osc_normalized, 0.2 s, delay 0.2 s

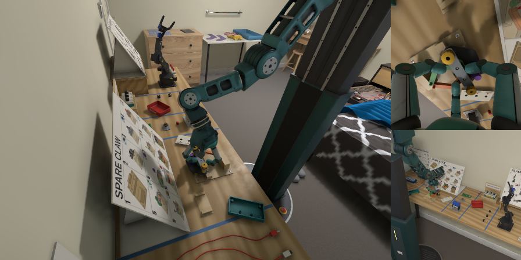R 477 22 51, 0 1 -100, 41 -91 -1, 41, tips 0 -29 136, 25 14 137, -25 15 136. Base. Camera 724 394 565, -38 -67 -64, -89 46 5

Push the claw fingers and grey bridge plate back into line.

[0.003, -0.002, -0.014, 0.000, 0.000, 0.000, 0.44, 0.000, 0.000, 0.000, 0.000, 0.000, 0.000, 0.000, 0.000, 0.000, 0.000, 0.000, 0.000]
